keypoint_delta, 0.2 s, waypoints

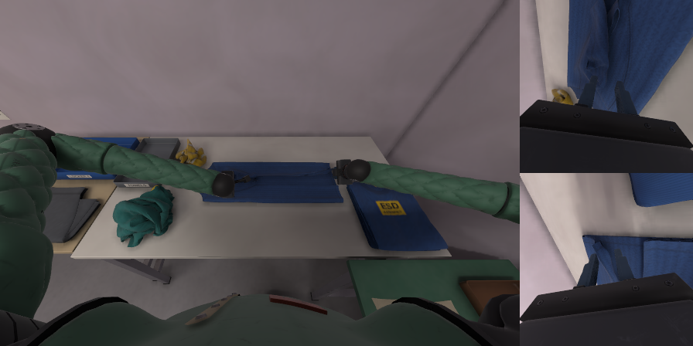R 378 662 573, 0 78 62, 4 62 -78, 30. L -134 655 501, 0 78 62, 3 62 -78, 33. Base. Head 0 49. Camera 723, 0 75 66, 100 0 0

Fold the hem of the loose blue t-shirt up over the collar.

R506483493491512490501510478 L515479517501508482491515486 B500500500
